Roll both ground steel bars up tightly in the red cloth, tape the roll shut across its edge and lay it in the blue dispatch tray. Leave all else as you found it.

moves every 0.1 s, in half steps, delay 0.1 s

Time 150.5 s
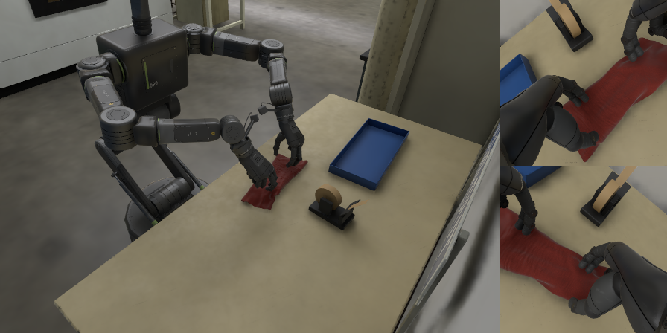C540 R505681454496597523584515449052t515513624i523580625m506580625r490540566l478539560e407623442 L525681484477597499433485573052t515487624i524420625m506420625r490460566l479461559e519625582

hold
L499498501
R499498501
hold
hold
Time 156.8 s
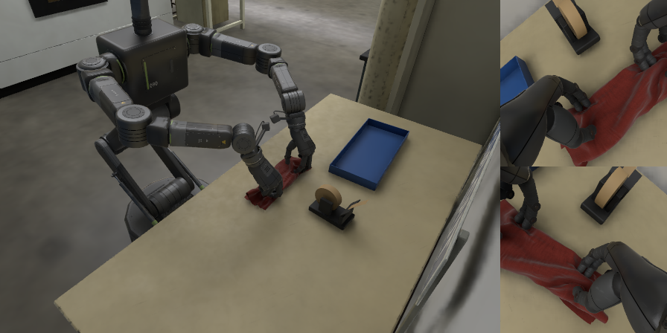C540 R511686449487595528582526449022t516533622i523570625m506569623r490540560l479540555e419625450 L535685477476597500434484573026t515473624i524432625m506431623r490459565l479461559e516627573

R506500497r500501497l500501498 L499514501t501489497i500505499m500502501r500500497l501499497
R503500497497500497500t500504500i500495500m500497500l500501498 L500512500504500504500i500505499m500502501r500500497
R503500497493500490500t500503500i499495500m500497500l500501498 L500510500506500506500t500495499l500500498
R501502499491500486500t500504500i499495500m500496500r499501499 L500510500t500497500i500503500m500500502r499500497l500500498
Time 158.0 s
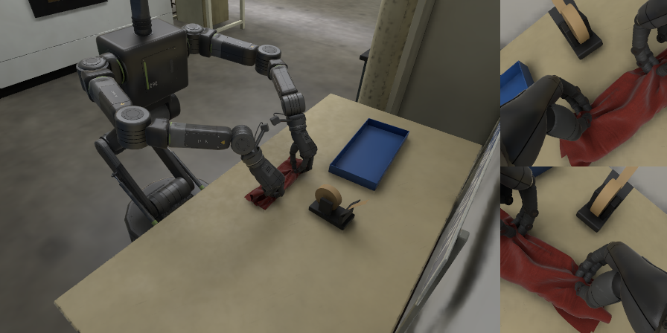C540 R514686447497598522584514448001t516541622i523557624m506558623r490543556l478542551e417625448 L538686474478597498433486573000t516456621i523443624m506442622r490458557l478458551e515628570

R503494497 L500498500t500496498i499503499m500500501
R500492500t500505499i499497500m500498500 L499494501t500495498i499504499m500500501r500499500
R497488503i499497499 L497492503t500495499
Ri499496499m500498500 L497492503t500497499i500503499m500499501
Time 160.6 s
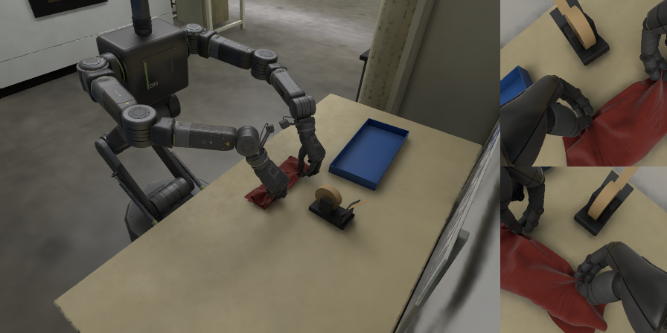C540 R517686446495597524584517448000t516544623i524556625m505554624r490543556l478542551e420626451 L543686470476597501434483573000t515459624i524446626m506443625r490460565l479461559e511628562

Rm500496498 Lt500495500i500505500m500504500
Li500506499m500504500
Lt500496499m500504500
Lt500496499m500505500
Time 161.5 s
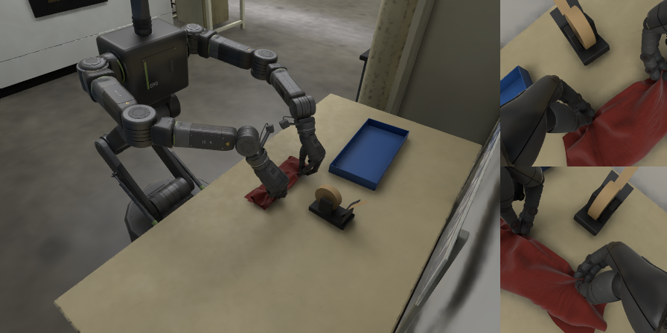C540 R517686445495597524584517448000t516544623i524556625m506554624r490543556l478542551e420626451 L543686470476597501434483573000t515457625i524451625m507449625r490460565l479461559e511628562

Lr500500497
Lr500500497l501499497
Lt502483494r500500497
Lr500500497l500500498
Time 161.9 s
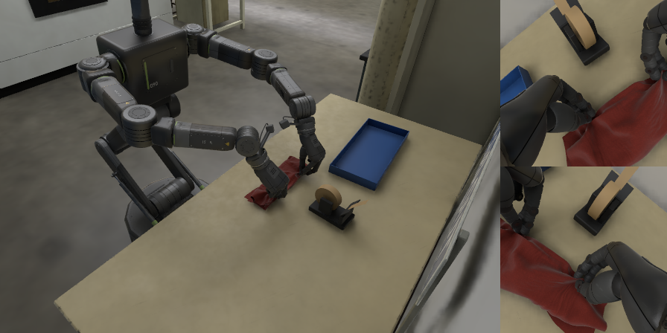C540 R517686445495597524584517448000t516544623i524556625m506554624r490543556l478542551e420626451 L543686470476597501434483573000t515455625i525452625m505450626r490460561l479460555e511628562

Lr500499497l500500498
Ll500500498
Lr500499498l500499498
hold
Lr499499499l500499499
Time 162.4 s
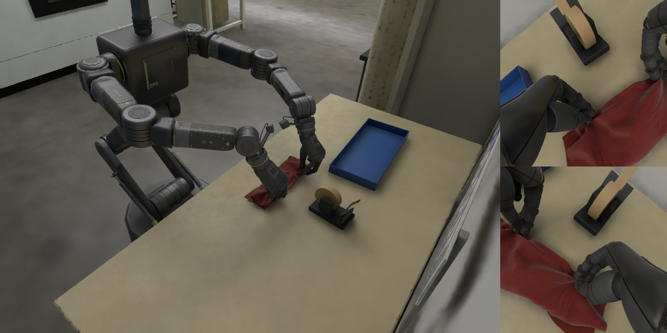C540 R517686445495597524584517448000t516544623i524556625m506554624r490543556l478542551e420626451 L543686470476597501434483573000t515455625i525452625m505450626r490458557l478459552e511628562

Lr499499499l500499499
Lr500499499l500499499
Lr500499499
Lr500499499
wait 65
R499494501t500509497 L499494501t502484494
R499492501t500499500i499502500m501505501r500499502l500499501 L499492501t501497499i499497501m501497500r500501502l500501501
Rt499480502i500517501m501520502r500499504l501499503 Lt500522501i501478503m501480501r500502506l501502506
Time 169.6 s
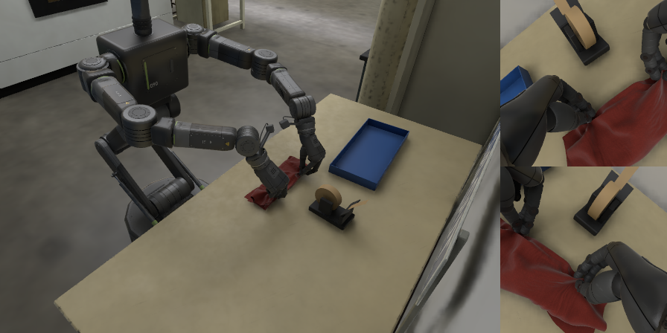C540 R517685445495597524584517448000t516544623i524556625m506555624r490543556l478542551e420625451 L543685470476597501434483573000t515456625i525450625m506449626r490458556l478459551e511628561

R497494503t499466502i500524501m500525502r500497507l501497506 L496494501t500538501i499462501m501463500r500503506l501502505
R497492503t499469501i500520500m500521500r500498507l501498507 L496490501t501532500i500465499r500501507
R497488500i500514499m500514499r500499505 L497484503t500522498i498481498m500481499l500500502
R496486501 L494482506499500499500i499493498m500494499r500499503
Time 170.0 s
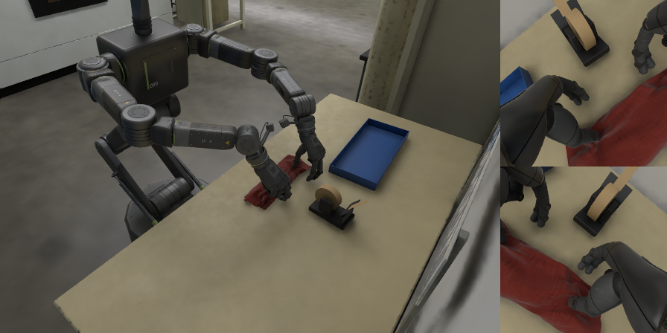C540 R517684445495597524584517448056t515510625i524581626m506582625r490540564l479539559e420625451 L543684470476597501434483573063t515490626i525412626m507413626r490460564l479461556e511627562

R494486503499500499500r500500502l500500501 L490484510497500497500m500498499l500500502
R492488506497500497500r500500501 L486488514496500496500r500500501
R490490507497500494500 L486492517494500494500l500500502
R487492510497500494500 L483496517494500494500
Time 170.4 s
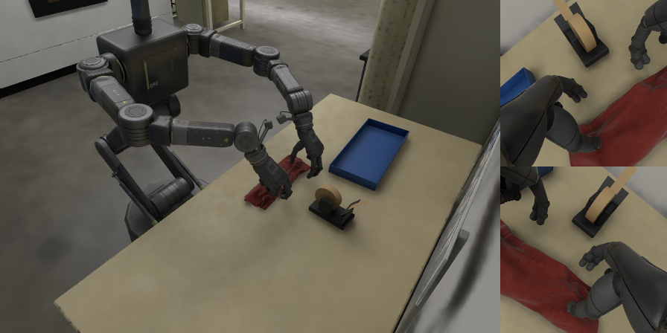C540 R516682446497597522584514448062t515508625i524585625m506585625r490540566l479539559e417624449 L541682472479598498433487573070t515496625i524410625m507411625r490460566l478461559e514626567

R486494509496500493500 L482498516493500496500
R486496509496500493500 L482498516493500496500l501500500
R486498509496500493500 L483498517494500494500
R486496509496500493500 L483498517494500494500
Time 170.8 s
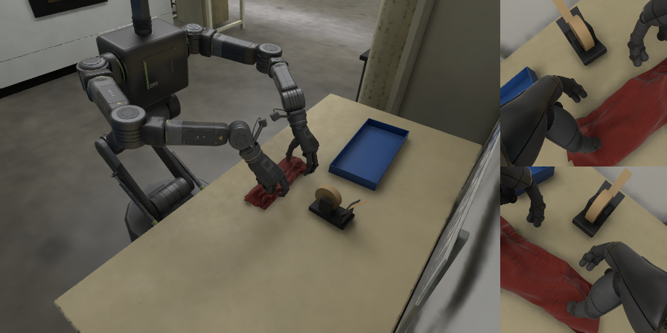C540 R514682447502598519585509448062t515508625i524585625m506585625r490540566l479539559e413623446 L538682475483598494433493574070t515496625i524410625m507411625r490460566l479461559e517627574

R486496509497500494500 L483498517494500494500
R486496509497500494500 L483498517494500494500
R486498509496500493500 L482496516494500497500e507496524
R486498509496500493500 L482498516494500497500
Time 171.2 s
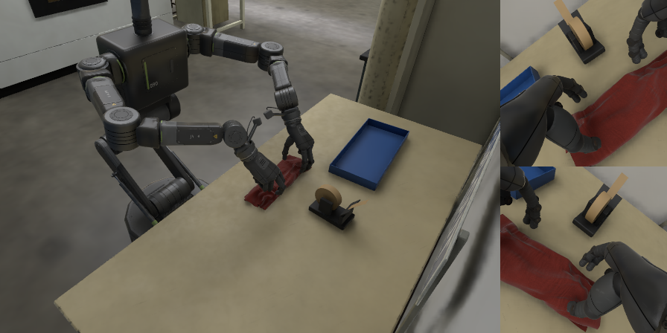C540 R512681449506598517585504448062t515508625i524585625m506585625r490540566l479539559e409623443 L535682478486598490433498574070t515496625i524410625m507411625r490460566l479461559e518627580

R487500507497500494500 L485498516496500496500
R492506506 L489506509
R497516503 L496516504499500499500
R499522501e504506504 L499524501
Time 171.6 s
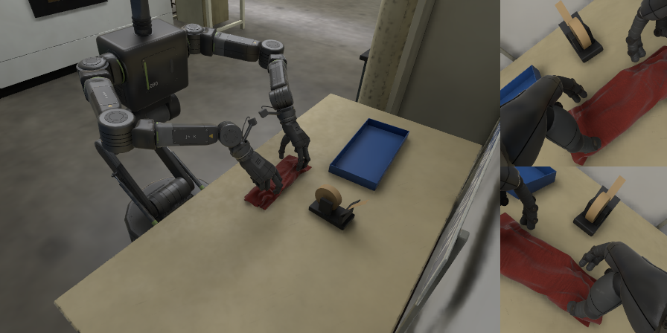C540 R510683450508598516585501447062t515508625i524585625m506585625r490540566l479539559e407625442 L533683479488598487433501574070t515496625i524410625m507411625r490460566l479461559e519628583

R500524500 L499526501
R499522501 L499522501
R499522501t500503500i500497500m500497500 L497520500t500499500i500504500m500503500
R499512501t500505500i500495500m500495500 L499512499t500496500i500506500m500505500
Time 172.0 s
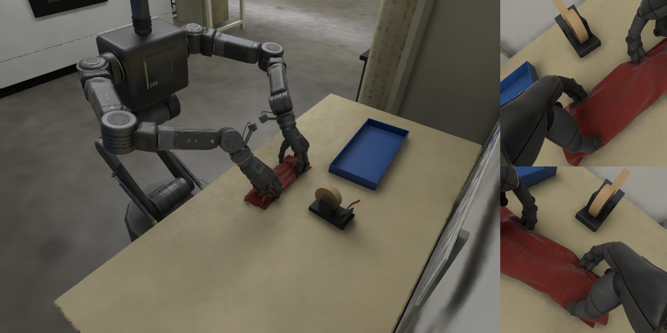C540 R510688450508598516585501447061t515508625i524584625m506585625r490540566l479539559e408626443 L533688479488598487433501574069t515496625i524411625m507411625r490460566l479461559e518630583

R499504501i500495500m500495500 Li500506500m500505500
Rt500504500i500495500m500495500 Li500506500m500505500
R497500503t500504500i500495500m500495500 L500502500500500500500t500496500i500506500m500505500
Rt500504500i500495500m500495500 Li500506500m500505500
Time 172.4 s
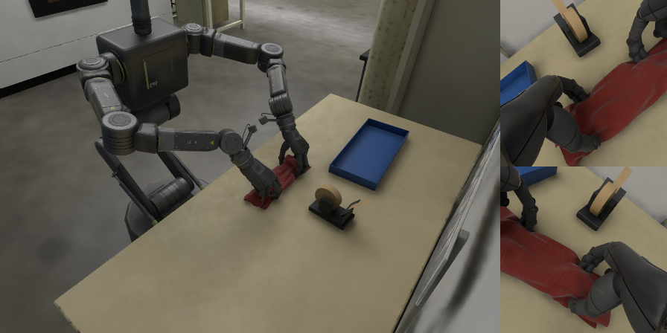C540 R510688450509598516585501447050t515513625i524577625m507579625r490540566l479539559e408627443 L533689479488598487433502574061t515493625i524418625m507417625r490460566l479461559e518631582

R497500503t500504500i500495500m500496500 L499500499t500496500m500505501
Rt500505500i500494500m500496501 Lt500496500i500505500m500504500
Rm500496501 Lt500496500i500505500m500505500
Ri499493500m500495501 L497502500500500500500t500495500i500505500m500505500
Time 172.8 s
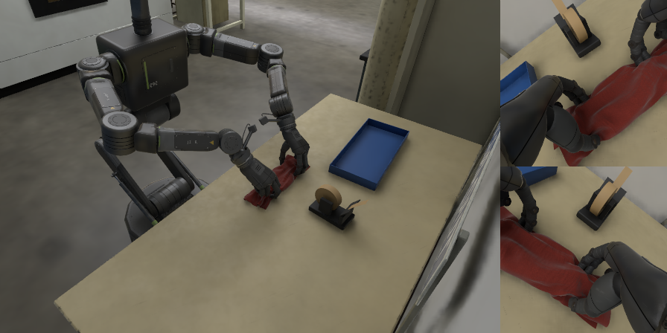C540 R510688450509598515585501447046t515514625i524575626m507575625r490540566l479539559e408627443 L534689479488598487432502574055t515492625i524422625m507422625r490460566l479461559e518631582

R497502503t500501500i499498500m500495500 Li500505500
Rm500494499 Li500505500m499504500
Ri500499499m499494499 Lt500495500i500505500m499505500
Rm499494500 Li499506500
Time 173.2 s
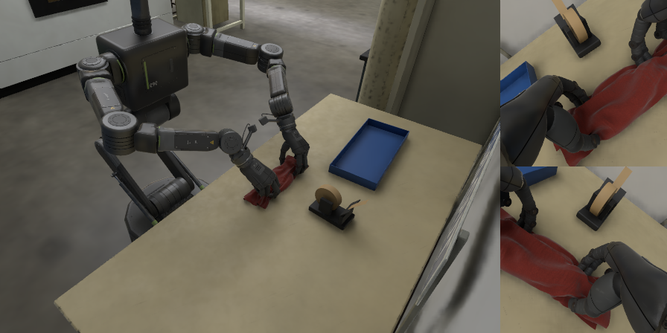C540 R510688450509598515585500447045t515513625i524574626m507571625r490540566l479539559e408627443 L534689478488598487432502574051t515491624i524424626m506426625r490460566l479461559e518631582

Rt501509499i500494499m499497499 Lt500494500i499506500m500504500
Rt502524496i499487498m500490497r500500498l500501498 Li499507500m500505500
Rt503538490i498481495m499484493r500500497l501500497 Lt500499500i500507499
Rt504542487i497478494m499481493r500500497l501501497 Li500508499m500505500
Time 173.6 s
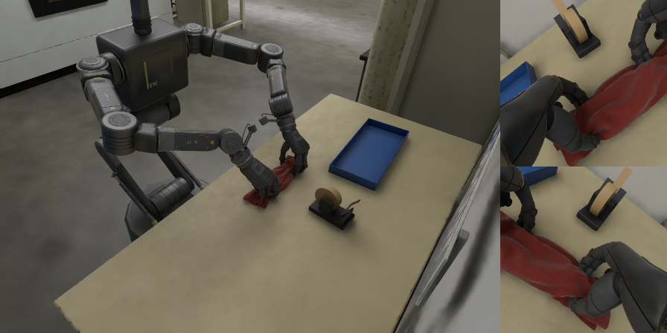C540 R510688450509598515585501447042t515514625i524573626m506571625r490540564l479539558e408627443 L534689478488598486432502574048t515491625i524427626m506429625r490460566l479461559e518631582

Rr500500497l501501497 Li500508499m500505500
Ri498478494r500500497 Lt500498500
Rt504541487i498477494m499480493r500500497l500500498 L497502503t500498500i499502499m500505500
Ri498476493m499479492r500500497l500500498 Lm500505500
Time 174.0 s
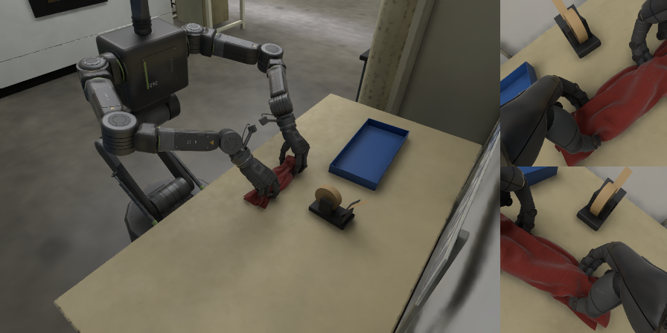C540 R510688450509598515585500448042t515515625i524573626m506571625r490540560l479540555e408627443 L534689478489598486432502574048t515494624i524430626m506432625r490460566l479461559e518631582

Rt504542486l500500498 Lt500498500m500505500
Rm500478492r500501498l500501498 L497502503t500485500i499507499m500505498r500500499
R497498503i497476493r500501498l500501498 L497500503t501470496i499514496m499512495r500500497l500500498
Lt502457491i498520494m499518492
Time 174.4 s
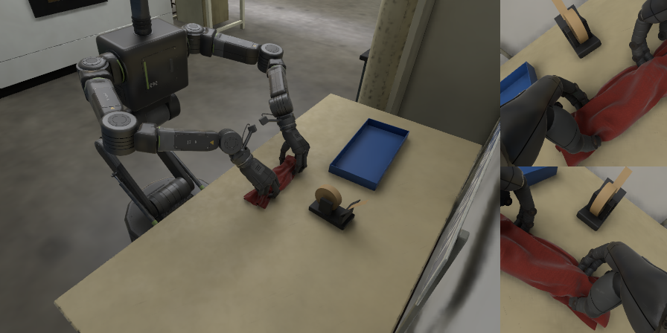C540 R510688450509598515585501447041t515515625i524572626m506570625r490541558l479541552e408627443 L534689478489598486432502574045t516492625i524431625m507433625r490460565l479461559e518631582

R497498503i497475493r499501499l500501499 L496498501t502458490i498521494m499519492r500500497l501500497
Rt503543486 L496498501t502458489i497522493r500500497
Rr500501499 Lt502458489i497523493m499519492r500500497l501500498
R500498503t503544485m499478491r500502499 L497498500t503457489i497524493m499521492r500500497l500500498
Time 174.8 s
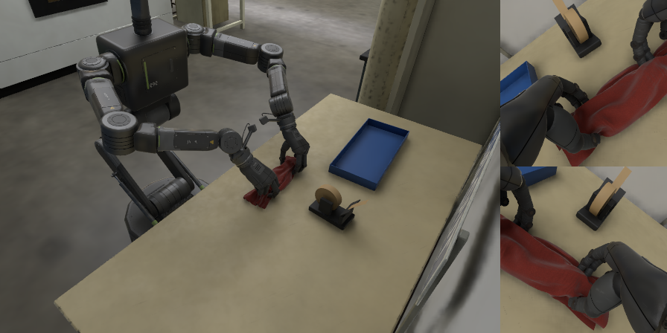C540 R510688450509598515585501447041t516515625i524572626m507570625r490542556l478542551e407626443 L534688479488598487432502574043t516490624i524431626m507434625r490460561l479461556e518630582

R499496504 L497496500i497525492r500500497l500500498
R499494504 L497494500t502456488i497526492m498522491l500500498
R499492504 L496494499t502455487m498523490r500499498l500499498
R500488503i497475492 L496490501t502454487i496526491
